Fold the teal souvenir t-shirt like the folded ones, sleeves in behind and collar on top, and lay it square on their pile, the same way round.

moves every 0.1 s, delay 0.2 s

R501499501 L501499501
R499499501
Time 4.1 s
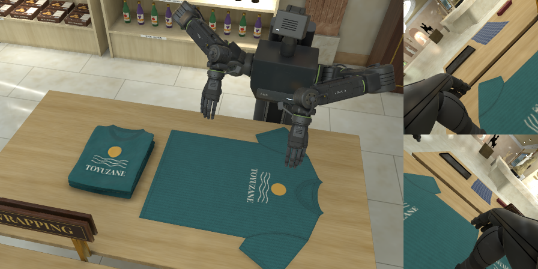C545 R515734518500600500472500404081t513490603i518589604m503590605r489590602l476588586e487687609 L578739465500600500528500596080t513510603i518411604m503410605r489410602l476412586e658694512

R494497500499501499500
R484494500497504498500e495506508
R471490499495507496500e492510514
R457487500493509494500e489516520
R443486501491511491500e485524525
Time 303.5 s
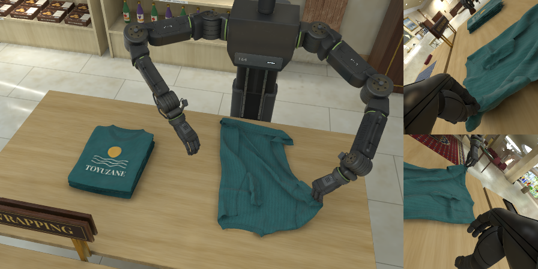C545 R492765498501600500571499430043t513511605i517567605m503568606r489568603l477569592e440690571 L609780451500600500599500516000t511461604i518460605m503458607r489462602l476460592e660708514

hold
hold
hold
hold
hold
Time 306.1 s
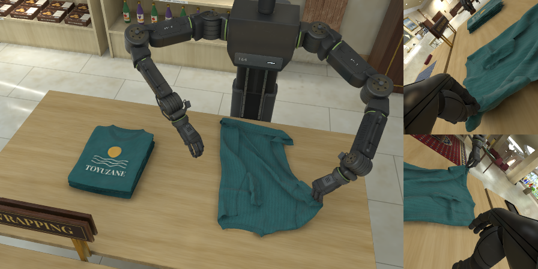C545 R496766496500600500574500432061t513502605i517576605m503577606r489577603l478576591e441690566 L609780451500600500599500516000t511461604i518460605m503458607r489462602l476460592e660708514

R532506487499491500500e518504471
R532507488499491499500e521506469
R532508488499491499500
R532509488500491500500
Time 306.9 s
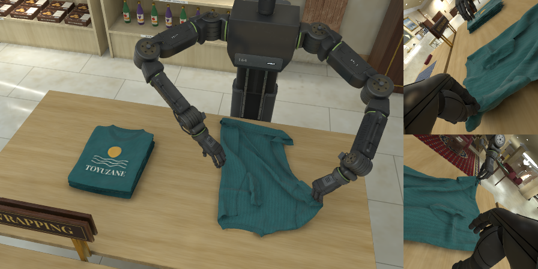C545 R516771486500600501586500449062t513502605i517576605m503577606r489577603l477577591e453695548 L609780451500600500599500516000t511461604i518460605m503458607r489462602l476460592e661709514

R529511488500491500500
R529512489500491499500
R528512489499491499500e528516482
R529513488498492499500
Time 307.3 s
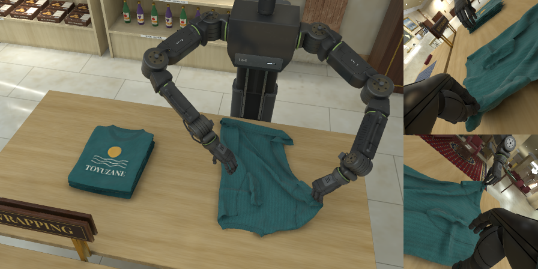C545 R526775481500600500591500459062t513502605i517576605m503577606r489577603l477577591e460700540 L609780451500600500599500516000t511461604i518460605m503458607r489462602l476460592e661709514

R530513487497492499500
R531516487497492499500
R531517487496493499500
R531518487496493499500
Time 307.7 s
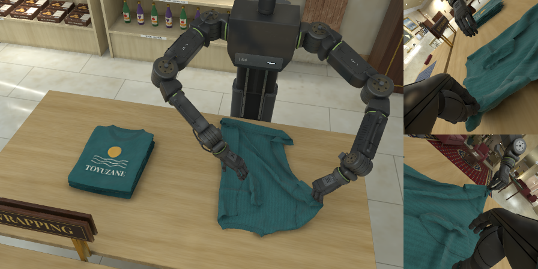C545 R536779476501600499595499468062t513502605i517576605m503577606r489577603l477577591e470705534 L609780451500600500599500516000t511461604i518460605m503458607r489462602l476460592e660708514

R530519487496493499500
R528521488496493499500
R525522489496493499500
R520523492496493498500
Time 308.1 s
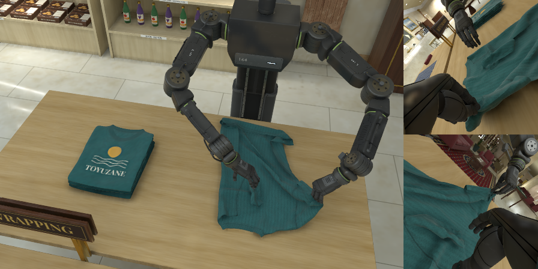C545 R546786470502600496597497477062t513502605i517576605m503577606r489577603l477577591e481713529 L609781451500600500599500516000t511461604i518460605m503458607r489462602l476460592e660708514

R515525495496493499500
R509526498497495499500
R506526500
R503525501
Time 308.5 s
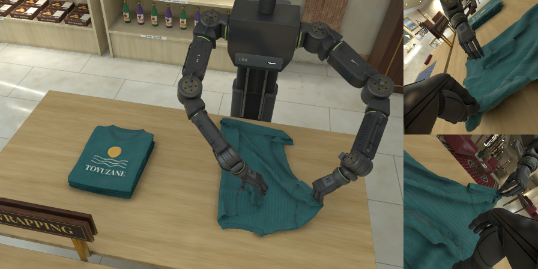C545 R553794466504600492599495485062t513502605i517576605m503577606r489577603l477577591e493721528 L609781451500600500599500516000t511461604i518460605m503458607r489462602l476460592e661708514

R502524501499499500500
R501521501
R500517501
R499512502
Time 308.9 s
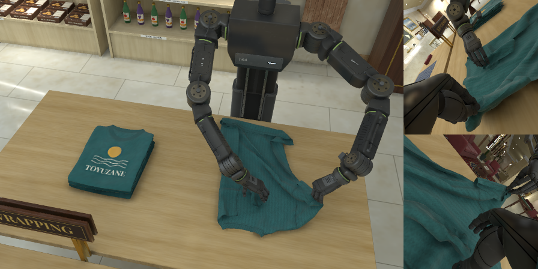C545 R555803465504600491599495488062t513502605i517576605m503577606r489577603l477577591e501728529 L609781451500600500599500516000t511461604i518460605m503458607r489462602l476460592e660708514

R499508503
hold
hold
hold
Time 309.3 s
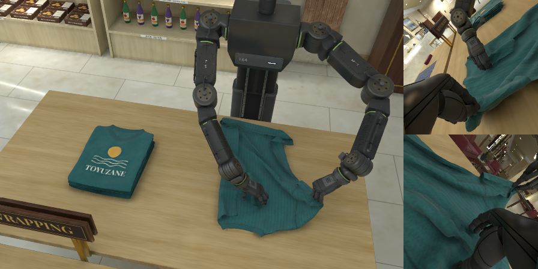C545 R555808465504599491599495489062t513502605i517576605m503577606r489577603l477577591e507731530 L609781451500600500599500516000t511461604i518460605m503458607r489462602l476460592e660708514

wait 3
R498498502
R498497502
hold
hold
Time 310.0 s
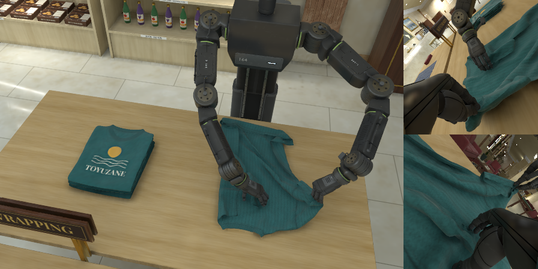C545 R555808465504599491599495489062t513502605i517576605m503577606r489577603l477577591e507731530 L609781451500600500599500516000t511461604i518460605m503458607r489462602l476460592e660708514

hold
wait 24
R499499503t500501500i500499500m500499500l499499500
Rt500504500i500495500m500495500r500496500l499495501
R500499503l500495500
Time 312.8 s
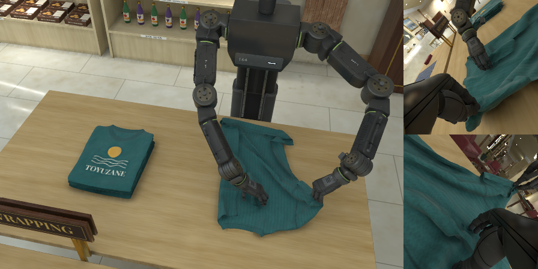C545 R555808465504599491599495489062t513502605i517576605m503577606r489577603l477577591e506731530 L609781451500600500599500516000t511461604i518460605m503458607r489462602l476460592e660708514

Rt500504500i500495500m500495500l500497500
R501499502t500504500i500495500m500495500r500496500l500501499
Rt500504500i500495500m500495500r500495500l499502498
R501499502t500504500i500495500m500495500
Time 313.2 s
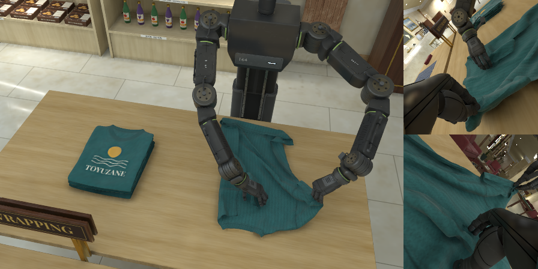C545 R555808466504599491599495489052t513506605i517571605m503571606r489573603l478568593e506731531 L609781451500600500599500516000t511461604i518460605m503458607r489462602l476460592e660708514

Rt500504500i500495500m500494500r500495500
R501498501t500504500i500495500m500494500r500495500l500498499
Rt500504500i500495500m500494500r500495500l500495500
Rt500504500i500495500m500494500r500494500l500494500
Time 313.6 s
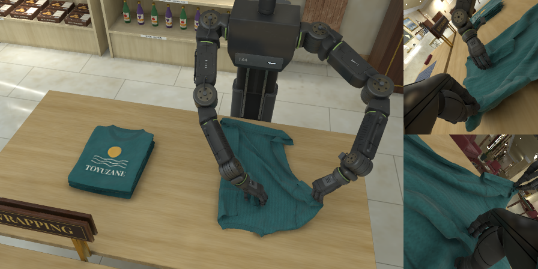C545 R556808465504599491599495489042t513511605i517565605m503565606r489567603l477570591e507731531 L609781451500600500599500516000t511461604i518460605m503458607r489462602l476460592e660708514

R500499502t500504500i500495500m500494500r500494500l500494500
R501498502t500504500i500495500m500494500r500494499l500495500
Rt500505500i500495500m500494500r500494500l500495500
R500497502t500505500i500495500m500494500r500494500l500495500
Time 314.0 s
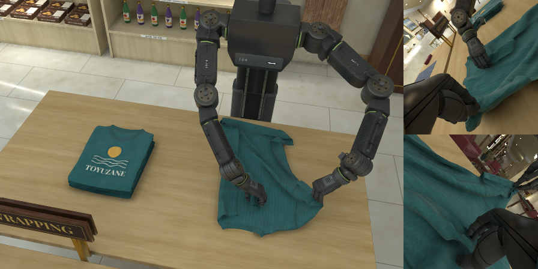C545 R556808465504599491599495489031t513515605i517559605m503558606r489560603l477563591e507731530 L609781451500600500599500516000t511461604i518460605m503458607r489462602l476460592e660708514

Rt500505500i500495500m500494500r500495500l500495500
R499497502t500505500i500494500m500494500r500494500l500495500
R499497502t500505500i500494500m500494499r500494500l500495500
R499497502t500506500i500494500m500494499r500494500l500495500
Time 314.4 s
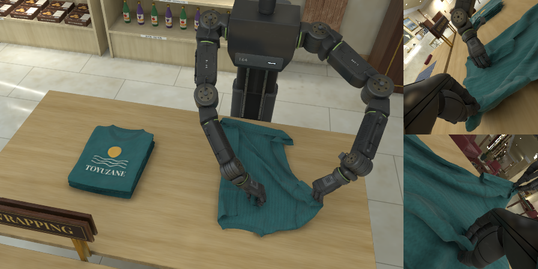C545 R557808465504599491599495489019t513520605i517553606m503551606r489554602l477557592e507731530 L609781451500600500599500516000t511461604i518460605m503458607r489462602l476460592e660708514

R499497502t500506500i500494500m500494500r500494500l500495500
R499497502t500506500i500494500m500495500r500494500l500495500
R499497502t500506500i500493499m500495500r500494500l500495500
Rt500507499i500493498m500494499r500494500l500495500
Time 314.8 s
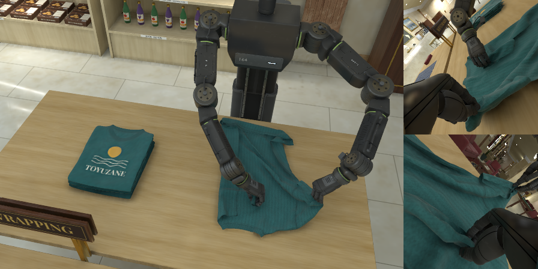C545 R557807465504599491599495489006t513526605i517546606m503544606r489547603l477551592e507730530 L609781451500600500599500516000t511461604i518460605m503458607r489462602l476460592e660708514

Rt500508499i500493498r500494499l500495500
Rt500506499i500497499m500498499l500494500
Rt501519493i499491496m501494496l501494500
Rt503532485i498483492m501490494
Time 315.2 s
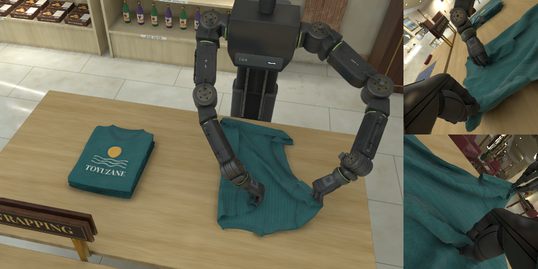C545 R557807465504599491599495489002t513527606i518543606m503541607r489539602l476545592e506730530 L609781451500600500599500516000t511461604i518460605m503458607r489462602l476460592e660708514

Rt505539478i497479489m502487493
Rl500499500
Rt505538479m499487493
hold
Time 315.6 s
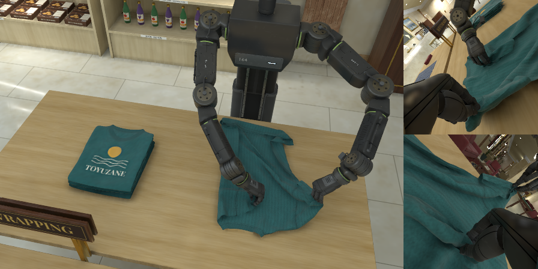C545 R557807465504599491599495489000t513529605i518542605m504542606r489538602l477540592e506730530 L609781451500600500599500516000t511461604i518460605m503458607r489462602l476460592e660708514

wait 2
R499497502e502496498
R498496502
R497493502
R496490503
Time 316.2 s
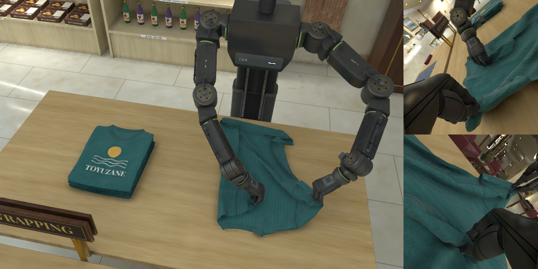C545 R557807465504599491599495489000t513530605i519542606m503541607r489538602l477540592e506730530 L609781451500600500599500516000t511461604i518460605m503458607r489462602l476460592e660708514

R494485503
R492482503
R490480504
R488479504
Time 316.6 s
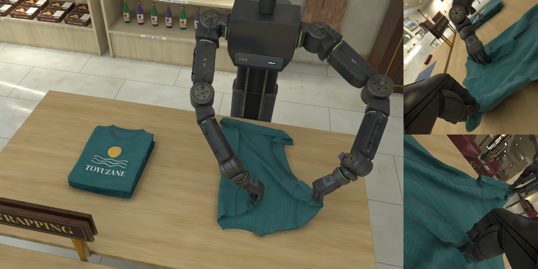C545 R556804465504599490599495489000t513530605i519543606m503541607r489538602l477540592e502728529 L609781451500600500599500516000t511461604i518460605m503458607r489462602l476460592e660708514

R487479505
R486480505501501500500
R485481505
R484483505e480486501
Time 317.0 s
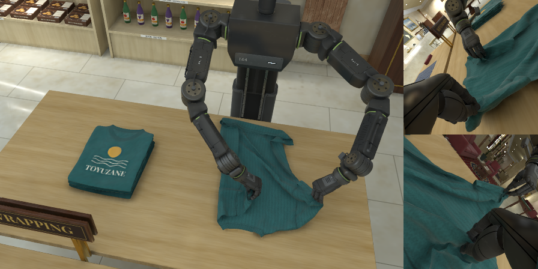C545 R552798466504599490599495489000t513530605i519543606m503541607r489538602l477540592e494724529 L609781451500600500599500516000t511461604i518460605m503458607r489462602l476460592e660708514

R482484505500501501500
R481484506
R479485506500501502500
R478485506
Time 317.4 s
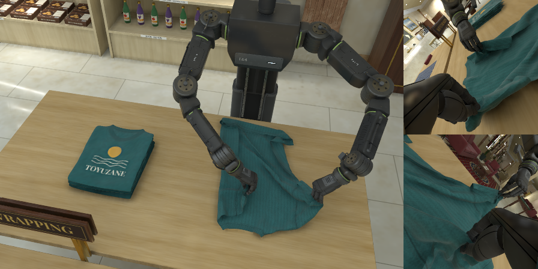C545 R547792468504600491599495487000t513530605i519543606m503541607r489538602l477540592e486719530 L609781451500600500599500516000t511461604i518460605m503458607r489462602l476460592e660708514

R477486506501502502500
R476488507
R476490507
R476493507500501501500
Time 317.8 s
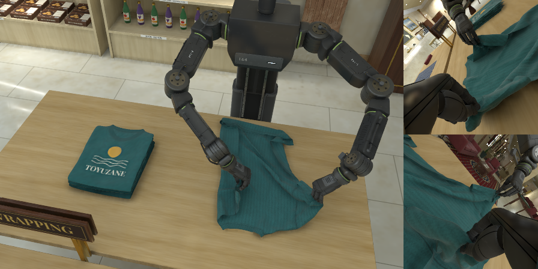C545 R540787470501600491599497486000t513530605i519543606m503541607r489538602l477540592e479715531 L609781451500600500599500516000t511461604i518460605m503458607r489462602l476460592e660708514

R476495506500501502500e485493506
R476496506e486493506
R476498507
R476499507
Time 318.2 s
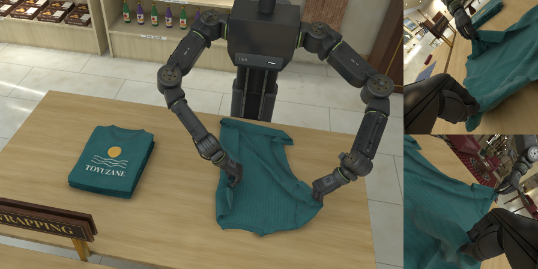C545 R533785472500600491599499484000t513530605i519543606m503541607r489538602l477540592e472712534 L609781451500600500599500516000t511461604i518460605m503458607r489462602l476460592e660708514

R476500507
R477499507
R478499507
R479499507
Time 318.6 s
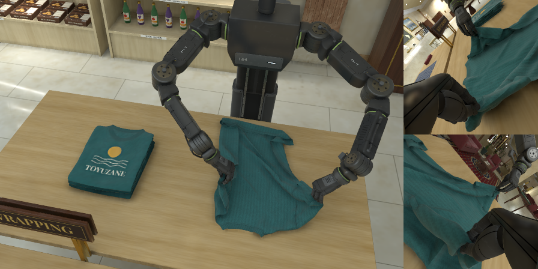C545 R525784474499600491599500484000t513530605i519543606m503541607r489538602l477540592e467711538 L609781451500600500599500516000t511461604i518460605m503458607r489462602l476460592e660708514

R482499506
R485499505
R490500504
R493500503
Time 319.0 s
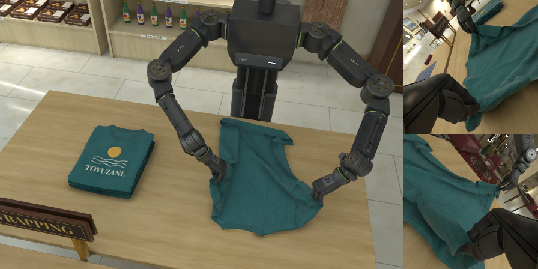C545 R518784476499600491599500484000t513530605i519543606m503541607r489538602l477540592e462711541 L609781451500600500599500516000t511461604i518460605m503458607r489462602l476460592e660708514

hold
hold
hold
hold
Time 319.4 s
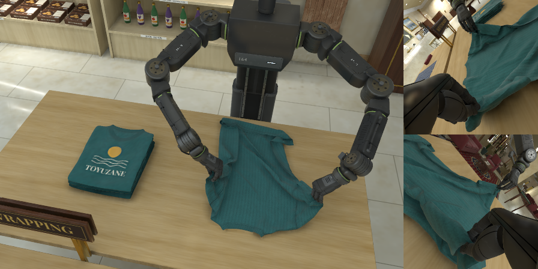C545 R515784477499600491599500484000t513530605i519543606m503541607r489538602l477540592e461711543 L609781451500600500599500516000t511461604i518460605m503458607r489462602l476460592e660708514

hold
hold
R501500501
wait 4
R501499501
R504499500 Li497520489
R508500499500499499500
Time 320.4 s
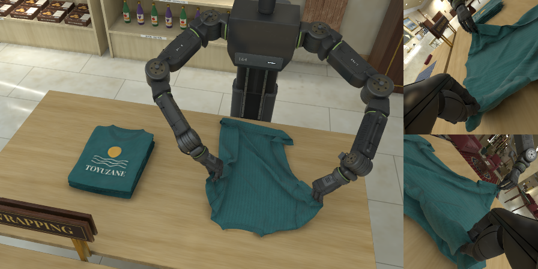C545 R515784477499600492599500484000t513530605i519543606m503541607r489538602l477540592e461711543 L609781451500600500599500516000t511461604i518460605m503458607r489462602l476460592e660708514

R512500499500498499500e509501493
R516501498500498498500e512502491 Li497520489
R520501497499497498500
R522501497499497498500
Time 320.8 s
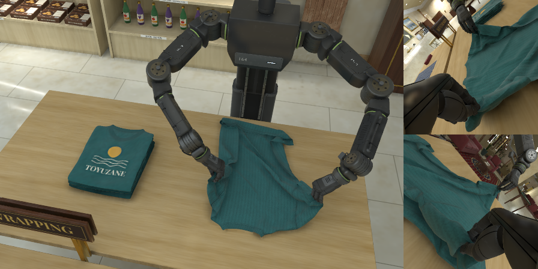C545 R517785476500600492599499485000t513530605i519543606m503541607r489538602l477540592e463712541 L609781451500600500599500516000t511461604i518460605m503459607r489462602l476460592e660708514

R522502497499497498500
R521503498500497498500
R520504498500497498500
R519504498499497498500
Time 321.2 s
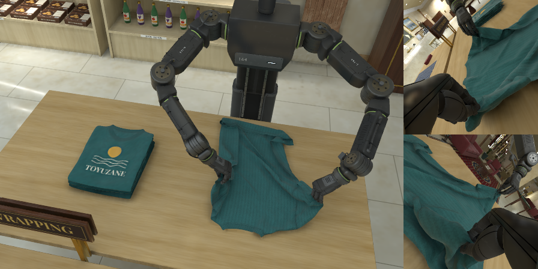C545 R524785475502600491599497488000t513530605i519543606m503541607r489538602l477540592e467713538 L609781451500600500599500516000t511462604i518460605m503459607r489462602l476460592e660708514

R520505498499497498500
R519506498499496498500
R519508499499496498500
R518510499499496498500
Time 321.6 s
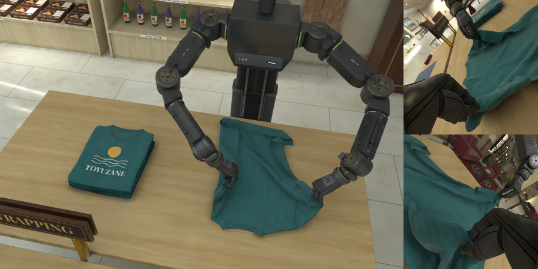C545 R531787473505599491600495492000t513530605i519543606m503541607r489538602l477540592e472716536 L609781451500600500599500516000t511462604i518460605m503459607r489462602l476460592e660708514

R517513499499496498500
R517514499499496498500
R516515500499496498500
R514514500499497498500
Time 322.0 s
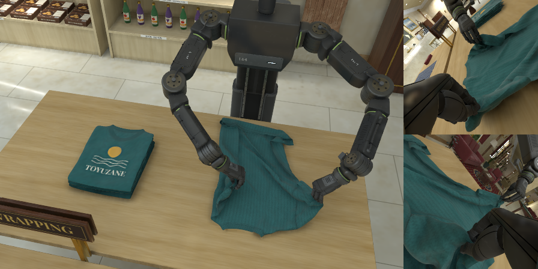C545 R538790472507599490600492497000t513530605i519543606m503541607r489538602l477540592e478720534 L609781451500600500599500516000t511462604i518460605m503459607r489462602l476460592e660708514

R512513500499497498500
R509510501
R506506501
R502503501
